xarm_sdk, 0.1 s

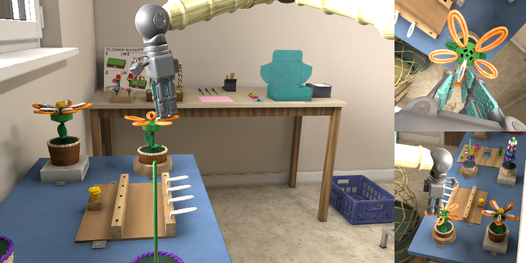R 704 -355 170, -14 -6 -99, 53 -85 -2, 17. Camera 516 585 377, 10 -96 -27, -99 -11 2
arm.set_servo_cartesian([703.8, -354.7, 170.4, -178.8, 8.6, 31.9])
arm.set_gripper_position(129)

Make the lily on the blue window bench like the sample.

arm.set_servo_cartesian([698.3, -340.2, 183.9, -178.9, 8.2, 30.8])
arm.set_gripper_position(228)
